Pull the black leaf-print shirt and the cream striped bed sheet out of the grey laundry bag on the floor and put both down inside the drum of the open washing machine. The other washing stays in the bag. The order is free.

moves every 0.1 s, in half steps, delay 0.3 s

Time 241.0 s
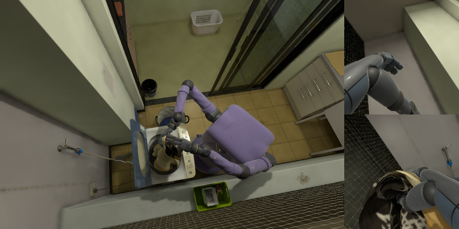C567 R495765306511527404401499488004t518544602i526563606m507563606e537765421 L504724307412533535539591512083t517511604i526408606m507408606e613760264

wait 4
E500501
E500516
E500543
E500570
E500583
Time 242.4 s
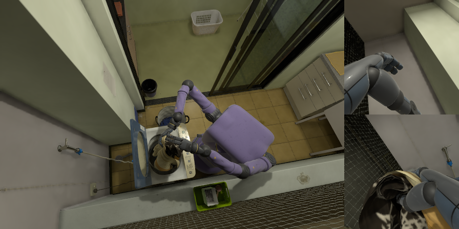C567 R495765306511527404401499488004t518544602i526563606m507563606e537765421 L504723307412533535539591512083t517511604i526408606m507408606e613760265

hold
hold
hold
R500504510500498496500
R495514522498496492500
R489524532496496490500
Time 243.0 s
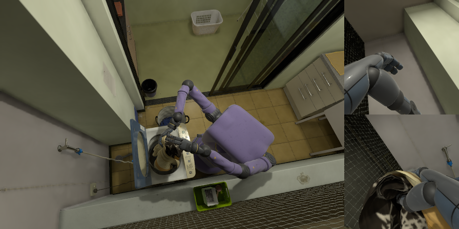C567 R495765306511527404401499488004t518544602i526563606m507563606e537765421 L504723307412533535539591512083t517511604i526408606m507408606e613760265

R485530536496494490500
R483536537496494490500
R485540535498494492500e489580522
R487548528498494492500e495564516
R487558522498492494500e502536512
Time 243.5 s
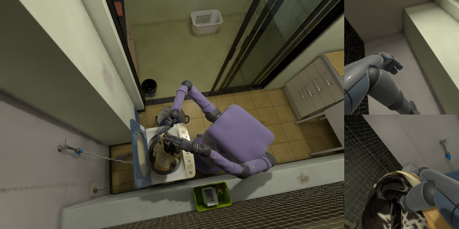C567 R491772313518523404402507484004t518544602i526563606m507563606e536774426 L504723307412533535539591512083t517511604i526408606m507408606e613760265

R485572517498492496500e502524508
R482582511500492498500
R482588505504492500500
R484592501508492502500
R488596500512494506500
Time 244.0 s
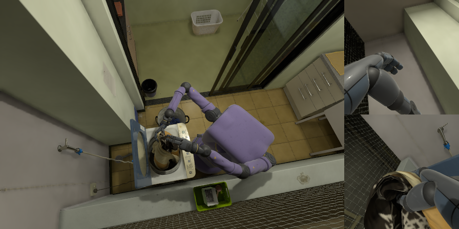C567 R486789319525520405404513477004t518544602i526563606m507563606e536788430 L504723307412533535539591512083t517511604i526408606m507408606e613760264

R492598498514494508500t503522486
R494600496518492509500
R498602492520490511500
R500604490522490513500
R502604486524488513500
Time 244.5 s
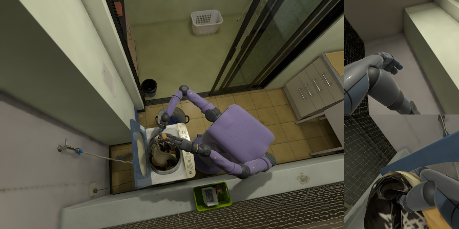C567 R482816319531529409405512472004t518544602i526563606m507563606e533796428 L504723307412533535539591512083t517511604i526408606m507408606e613760264

R503602484527488515500
R503602484527488515500
R506604486529486515500
R505602484529484517500
R506602486529484517500
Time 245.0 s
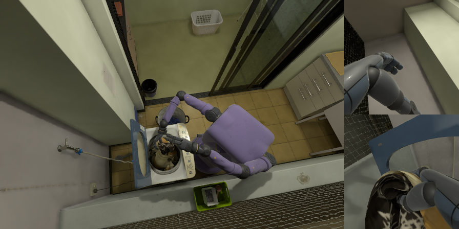C567 R481846316535552422407508464004t518544602i526563606m507563606e528809422 L504723307412533535539591512083t517511604i526408606m507408606e613760264

R506602488529484517500
R504600492529482517500
R504598494529482517500
R504596496529482517500e493538454
R504594498531480517500e492534450
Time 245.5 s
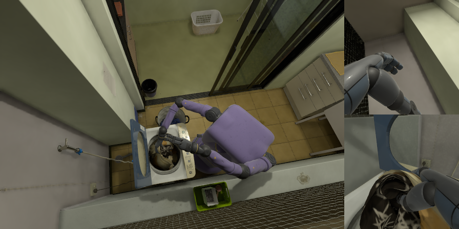C567 R482879313536576446414506450004t518544602i526563606m507563606e525826410 L504723307412533535539591512083t517511604i526408606m507408606e613760264

R502590498531480517500
R504586498529480515500
R506584498529480515500
R506580500529480515500
R504574500529480515500
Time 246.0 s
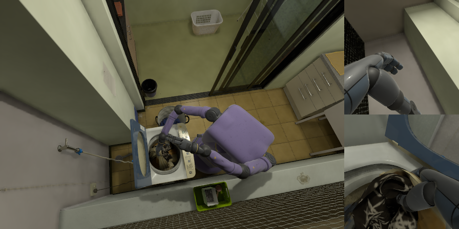C567 R482903313532591472422509438003t518544602i526563606m507563606e524834400 L504723307412533535539591512083t517511604i526408606m507408606e613760265

R504568502529478515500
R506562502527478515500m500490497
R508558504526478513500
R508550504526478513500
R506542504524476513500
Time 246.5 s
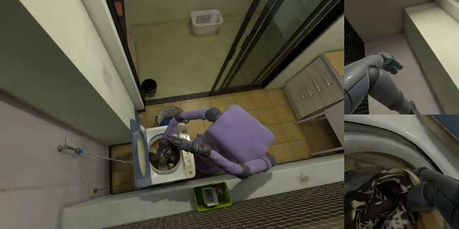C567 R483926314521598505435518426003t518544602i526563606m507563606e525844383 L504723307412533535539591512083t517511604i526408606m507408606e613760265

R506534506524476513500
R506526506522478511500
R506516504518482509500
R506506502
R504498502502496502500
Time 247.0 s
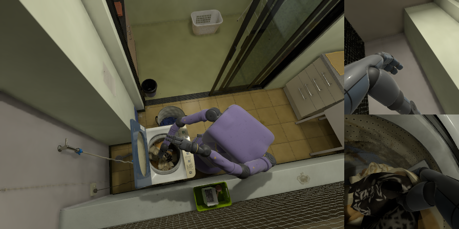C567 R483937316508596528448528419003t518544602i526563606m507563606e527847373 L504723307412533535539591512083t517511604i526408606m507408606e613760265

hold
hold
hold
hold
hold
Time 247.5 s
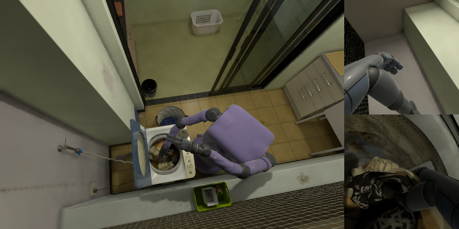C567 R483939317503594534453532418003t518544602i526563606m507563606e528848370 L504723307412533535539591512083t517511604i526408606m507408606e613760265

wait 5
R512512504502506498500
R520526507504512494500
R528536511506516490500
R531538515506518488500
R531538517504520488500
R529532515504518490500m500490497
R518518509502512494500
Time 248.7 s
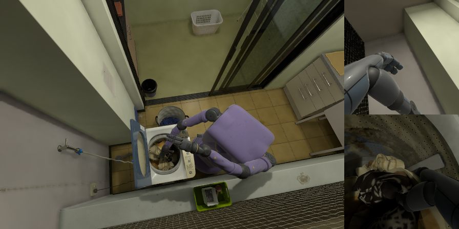C567 R487946318511592536447537423003t518544602i526563606m507563606e530850367 L504723307412533535539591512083t517511604i526408606m507408606e613760265

hold
hold
R504494500
hold
hold
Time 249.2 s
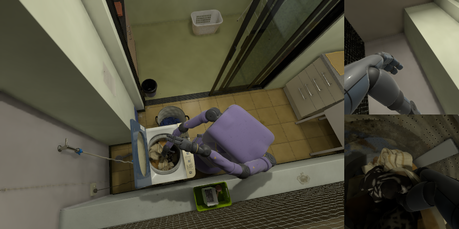C567 R492952321521591536442542430003t518544602i526563606m507563606e534854363 L504723307412533535539591512083t517511604i526408606m507408606e613760265

hold
hold
R500494500
hold
R502492500
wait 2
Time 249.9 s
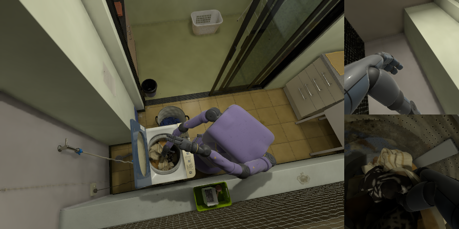C567 R492952321521591536442541430003t518544602i526563606m507563606e534854363 L504723307412533535539591512083t517511604i526408606m507408606e613760265

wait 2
R504496500502498500500
R504498500t501509496i500489497m500497500
R504496500t498476506i500510502m500514502
Rt499451503i500526501m500524500
Rt499447501i500530500m500530500
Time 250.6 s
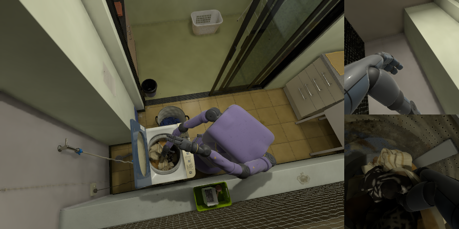C567 R492951321521591537442542430003t518544602i526563606m507563606e534854363 L504723307412533535539591512083t517511604i526408606m507408606e613760265

R504496502t500454494i500521499m500520499
Rt500480496i500509499
R502494500t500494498
R494480496
R486464490500500498500t500502501
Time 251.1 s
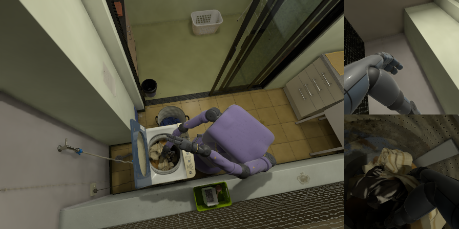C567 R492952321521590537442542430080t517494606i526590607m507590607e534854363 L504723307412533535539591512083t517511604i526408606m507408606e613760265

R482452489498498496500
R484444489498494496500e474472509
R482434489498492496500
R482426491498490494500
R486418490498488494500
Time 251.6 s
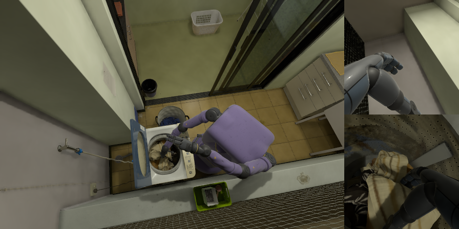C567 R489946319522590537443543429083t517489604i526592607m507592607e532851363 L504723307412533535539591512083t517511604i526408606m507408606e613760265

R486410490498486494500
R490404494498484494500
R490396494498484496500
R492394498498484498500
R492390500498484500500e475452527
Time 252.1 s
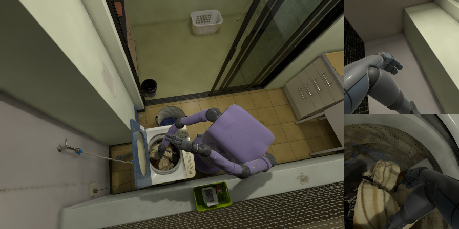C567 R484927316523590537453544423083t517489604i526592607m507592607e524842370 L504723307412533535539591512083t517511604i526408606m507408606e613760265

R492386502498484502500e477448529
R492386504496484504500
R492386508496484506500
R492386510496484506500
R494390510496484508500
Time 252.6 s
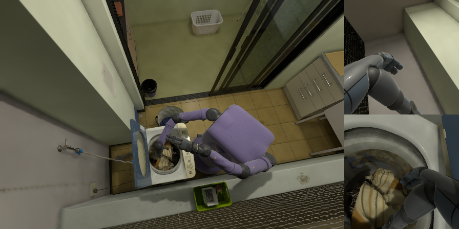C567 R480896316517591538467542415083t517489604i526592607m507592607e516827381 L504723307412533535539591512083t517511604i526408606m507408606e613760265

R496396512496486510500
R496402512496486512500
R498412512498488512500
R500426510498490512500
R500440510498490510500
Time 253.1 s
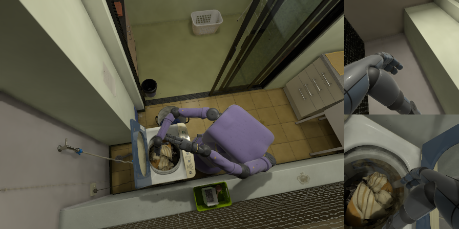C567 R478870318506593537476537410083t517489604i526592607m507592607e515819388 L504723307412533535539591512083t517511604i526408606m507408606e613760265

R502464506
R502486502500498502500e500490502
hold
hold
hold
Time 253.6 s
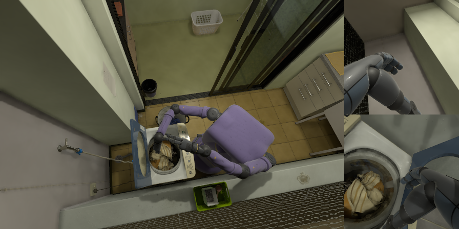C567 R477853321494594535481533408083t517489604i526592607m507592607e514813392 L504723307412533535539591512083t517511604i526408606m507408606e613760265

hold
hold
hold
hold
hold
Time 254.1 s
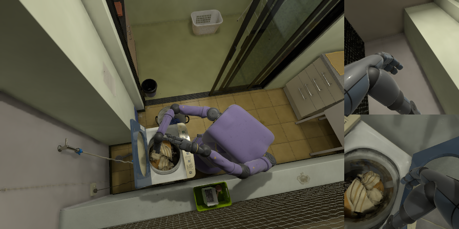C567 R476853321494594535481533408083t517489604i526592607m507592607e514812392 L504723307412533535539591512083t517511604i526408606m507408606e613760265

hold
hold
hold
hold
hold
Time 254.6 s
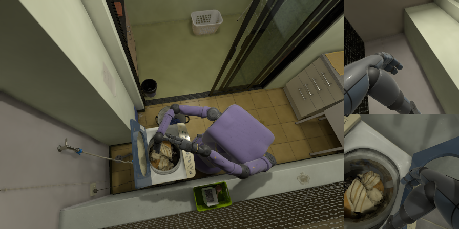C567 R476853321494594535481533408083t517489604i526592607m507592607e514812392 L504723307412533535539591512083t517511604i526408606m507408606e613760265

done
